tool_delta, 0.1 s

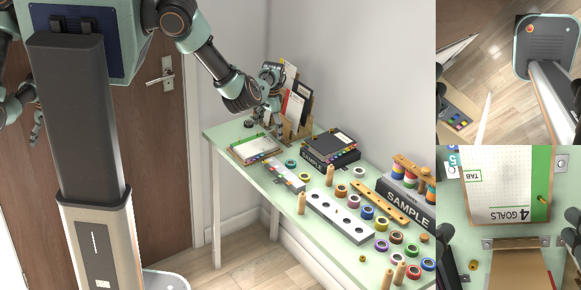R 168 1125 1666, -3 100 -1, -52 0 86, 113, tips 0 -66 146, 12 65 147, -12 64 147. L -579 1067 1505, -1 100 0, 98 1 -20, 126, tips 0 75 145, 12 -74 147, -12 -74 147. Base. Camera 1206, -1 58 81, 100 2 0

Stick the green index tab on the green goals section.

R501498501500500501491t500508500i500494500m500493500 L500500500 B500500500
